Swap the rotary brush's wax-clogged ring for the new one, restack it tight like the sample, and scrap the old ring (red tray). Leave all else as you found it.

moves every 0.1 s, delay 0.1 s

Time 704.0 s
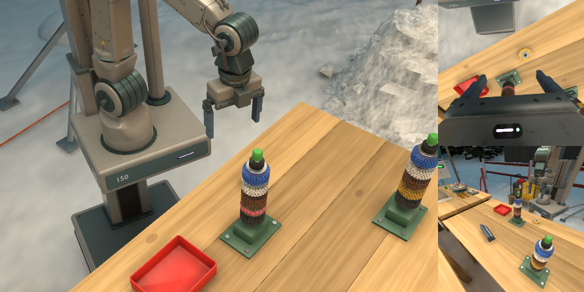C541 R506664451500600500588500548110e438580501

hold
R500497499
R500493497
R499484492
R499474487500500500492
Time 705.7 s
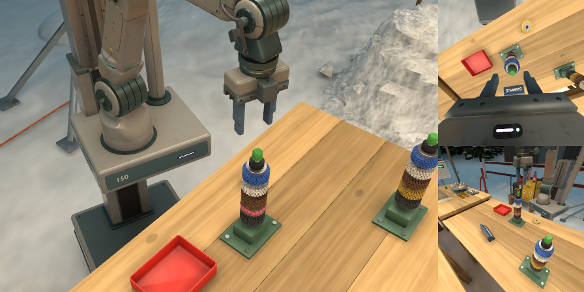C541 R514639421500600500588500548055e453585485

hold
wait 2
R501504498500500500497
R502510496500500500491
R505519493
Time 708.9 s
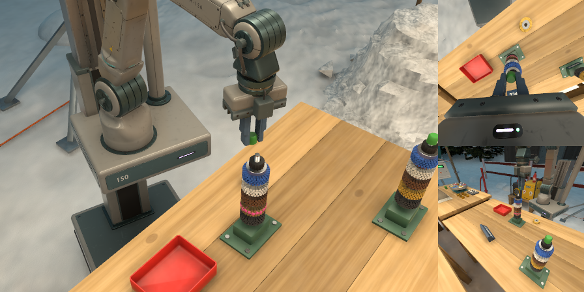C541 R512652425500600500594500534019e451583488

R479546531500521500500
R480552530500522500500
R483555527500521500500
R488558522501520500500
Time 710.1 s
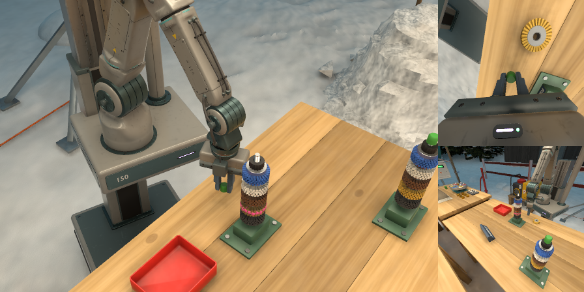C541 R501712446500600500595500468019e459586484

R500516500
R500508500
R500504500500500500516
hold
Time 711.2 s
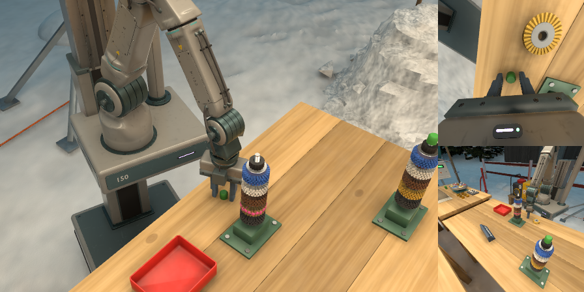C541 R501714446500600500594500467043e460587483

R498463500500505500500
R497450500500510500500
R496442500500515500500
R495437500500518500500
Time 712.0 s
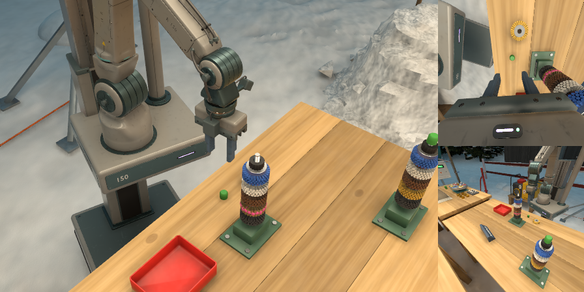C541 R499673444500600499574500433046e438580499

R512450479500534500500
R513454477500534500500
R514458476500533501500
R516469475500531500500
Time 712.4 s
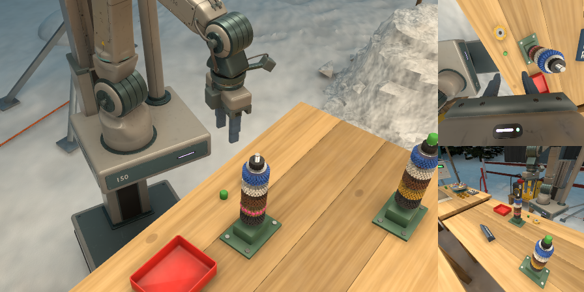C541 R504651435500600500530500405046e442581497

R519482473500529500500
R523496470500527500500
R525506468500526500500
R522514472500521500500
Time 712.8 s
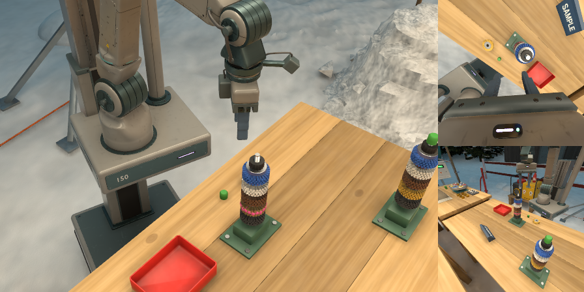C541 R512647423500600500492500400046e452584488

R516518479500515500497
R508523489500508500500
R504526495500504500497
R501524499
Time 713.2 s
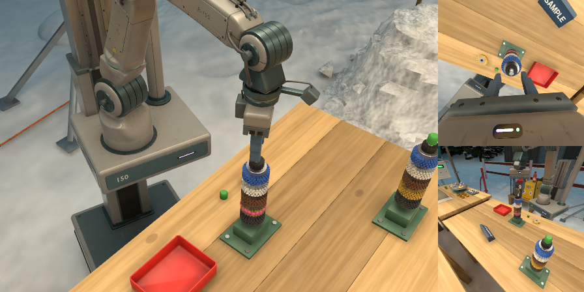C541 R517655418500600500477500403042e459587483

R500517500
R499509501
R500504500500499499460
R500501500500499499460
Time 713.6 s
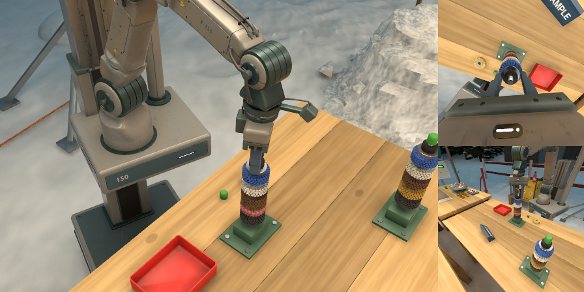C541 R517661418500600500477500403031e459587483

R500501499500500500490
R500501499500500500490
R500501499500500500490
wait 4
R500500499500475500500
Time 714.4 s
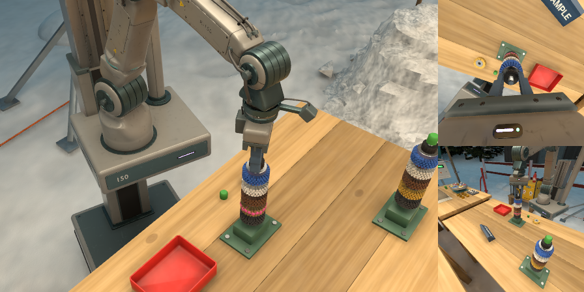C541 R517661418500600500477500403031e459587483

R500500499500450499500
R500500499500436499500
R500500499500436499500
R500500499500436499500
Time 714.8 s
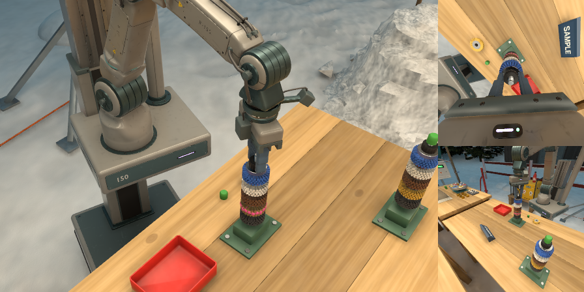C541 R517661418500600500550500414031e458587481

R500500499500435499500
R500500499500435499500
R500500499499436499500
R500500499500436499500
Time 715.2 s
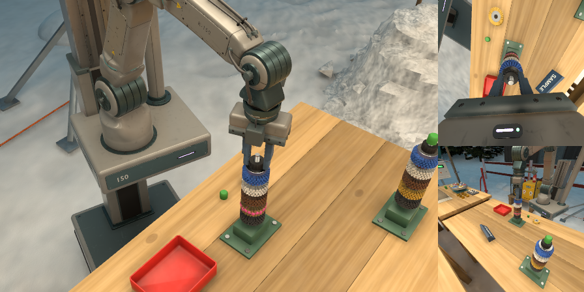C541 R517661418499600500599501485031e456587480

R500500499500436499500
R500500499500436499500
R500500499500436499500
R500500499500436499500
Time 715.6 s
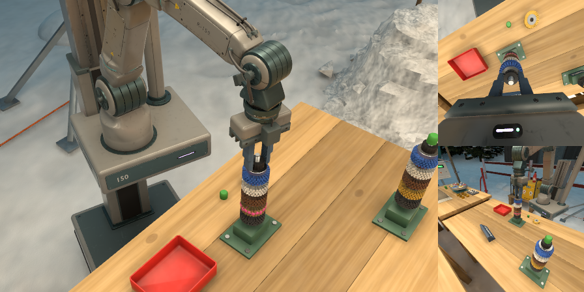C541 R517661418499600500566501575031e455587478

R500500499500436499500
R500500499501436499500
R500500499501436499500
R500500499501436499500
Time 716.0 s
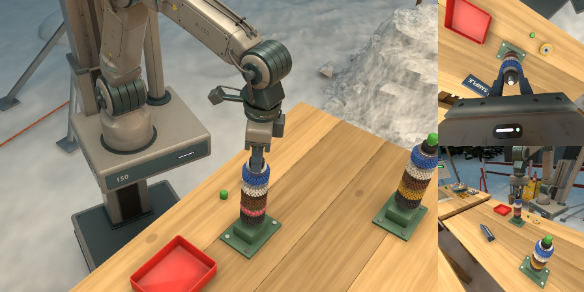C541 R517661418499600500494500600031e453587476

R500500499501436499500
R500500499500436499500
R500500499500436500500
R500500499500436500500
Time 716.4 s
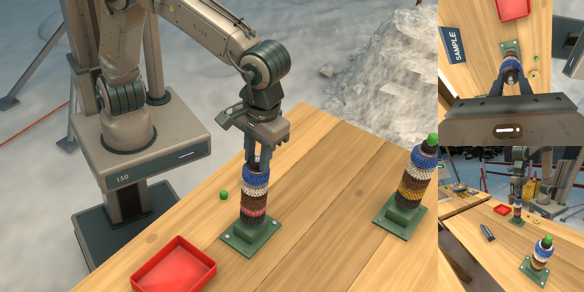C541 R517661418500600500413500549031e451587474

R500500499500438500500
R500500499500447500500
R500500499500460499500
R500500499500478500500
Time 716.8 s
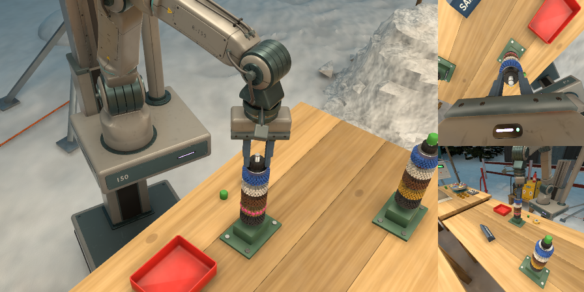C541 R517661418500600500401500488031e449587473

hold
hold
R500500499500500500500
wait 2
R500500499500501500510
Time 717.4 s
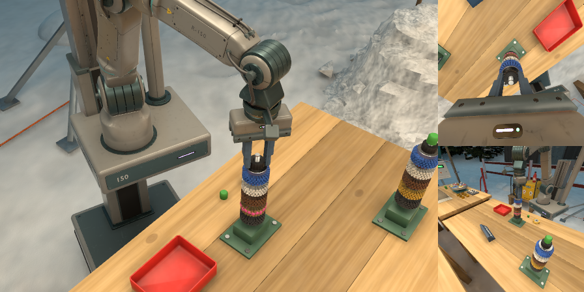C541 R517661418500600500402500481031e449588472

hold
hold
hold
R500500501500513500500
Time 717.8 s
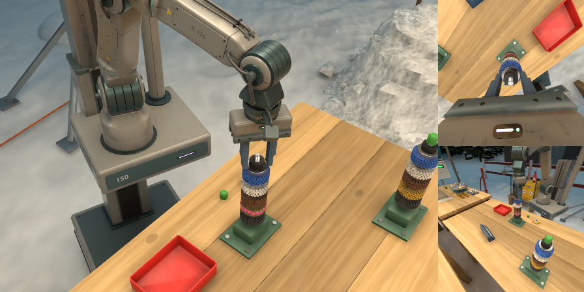C541 R517661417500600500402500481041e449588472

R500500500500537500500
R500500500500556500500
R500500500500563500500
R500500500500564500500
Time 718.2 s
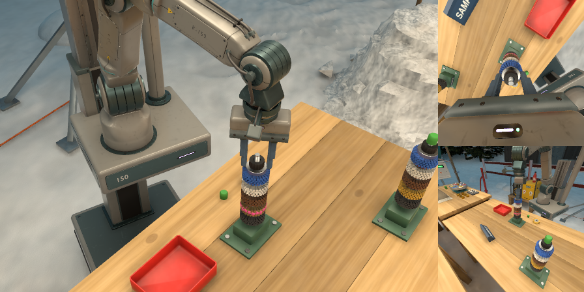C541 R517661417500600500411500545041e451587474

R500500500500564500500
R500500500500564500500
R500500500500564500500
R500500501500564500500
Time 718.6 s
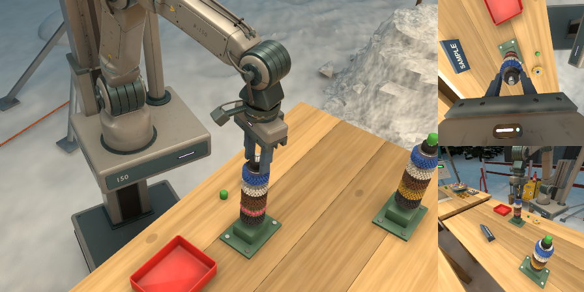C541 R517661417500600500479500598041e452587476

R500500500501564500500
R499500500501564500500
R500500500500564500500
R500500500500563501500
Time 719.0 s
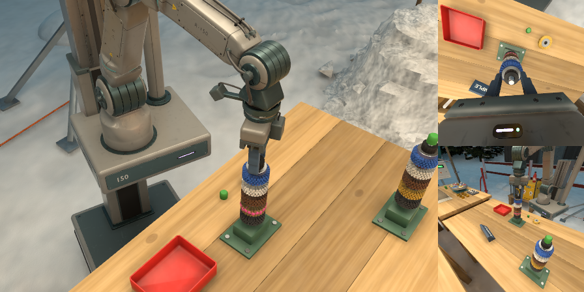C541 R517661417500600500554500584041e454587478

R500500500500563501500
R500500499501564500500
R500500500500564500500
R500499500500564500500
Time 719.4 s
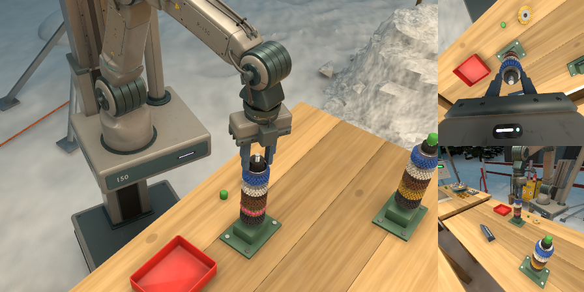C541 R517661417500600500599500512041e456587479

R500500500500564500500
R500500500500564500500
R499500500500564500500
R499500500500564500500
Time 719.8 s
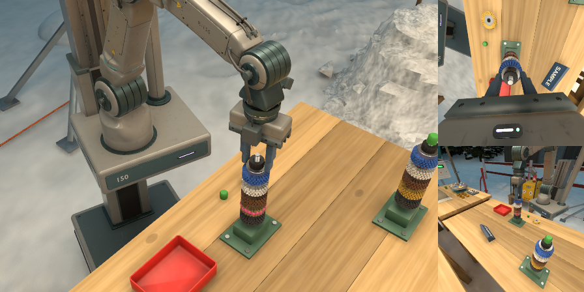C541 R517661417500600500572500431041e458587481

R500500500500564500500
R500500500501558500500
R500500500501547501500
R499500500500531500460
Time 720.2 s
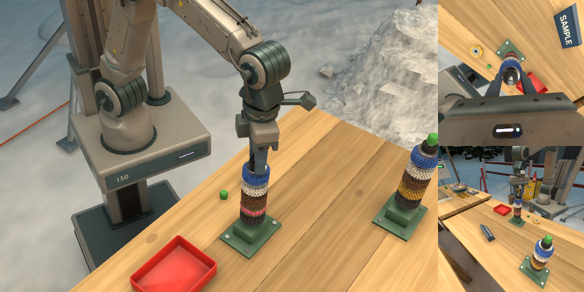C541 R517661417500600500497500400041e459587482

R500500500500514500500
R500500500
hold
R500500499500487500500
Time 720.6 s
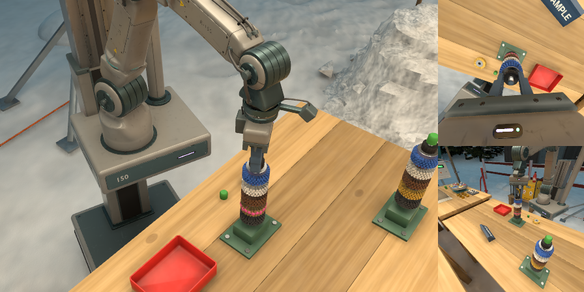C541 R517661418500600500477500403031e459587483

R500500499500463500500
R500499499500444500500
R500499499499436499500
R500499499499435499500
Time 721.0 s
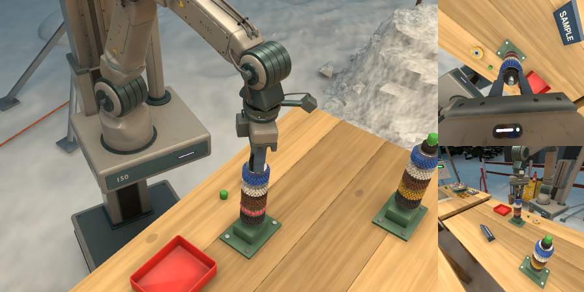C541 R517661418500600500530500405031e458587482

R500499499500435499500
R500499499500436499500
R500499499499436499500
R500499499499436499500
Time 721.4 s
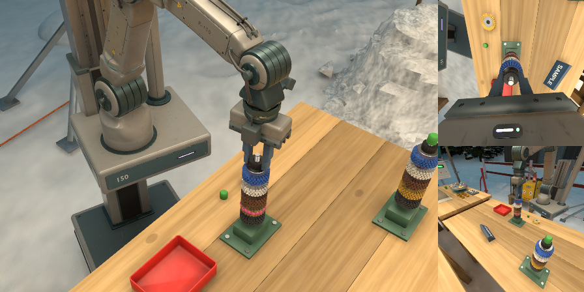C541 R517661418500600500593500464030e457587480

R500499499500436499500
R500499499500436499500
R500499499500436499500
R500499499500436499500
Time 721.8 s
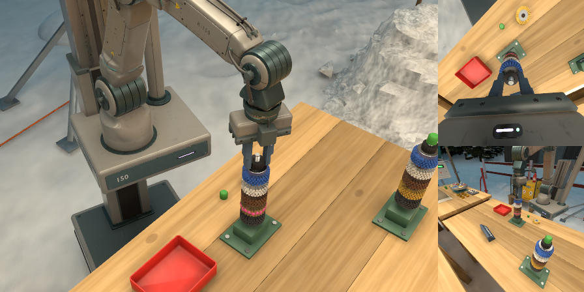C541 R517661418499600500581501559030e455587478

R500499499500436499500
R500499499500436498500
R500499499500436498500
R500499499501436499500
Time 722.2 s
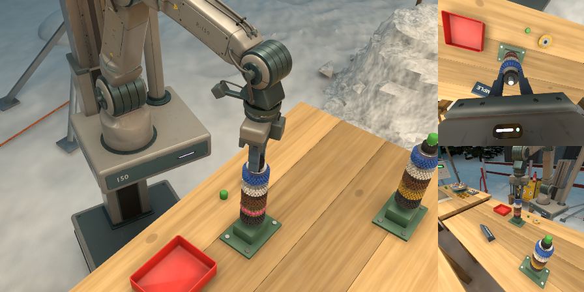C541 R517661418500600500516500599030e453587477

R500499499500436500500
R500499499500436500500
R500499499500436500500
R500499499500436500500
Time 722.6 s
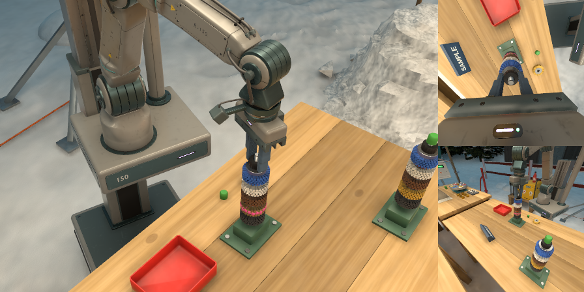C541 R517661418500600500434500575030e451587475

R500499500500435500500
R500499500500442500500
R500499500500453500500
R500499500500469500500
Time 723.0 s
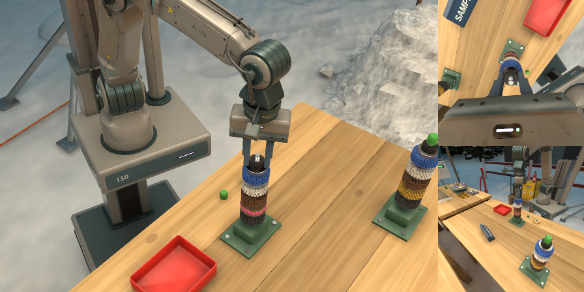C541 R517661418500600500400500501030e450587473

R500499500500485500500
hold
hold
hold
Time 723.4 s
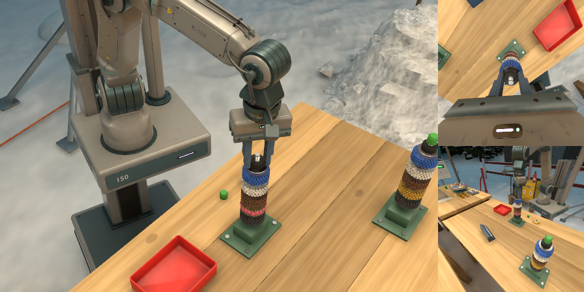C541 R517661418500600500402500481030e449587473

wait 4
R500498499500500500510
hold
R499499500
hold
R500500500501514500500
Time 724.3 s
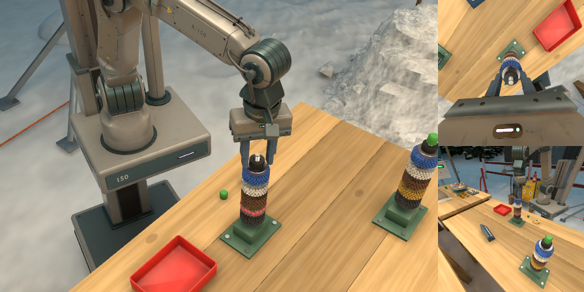C541 R517660417500600500402500481040e449587473

R500500500501537500500
R500500500500556500500
R500500501499563500500
R500500500500564500500
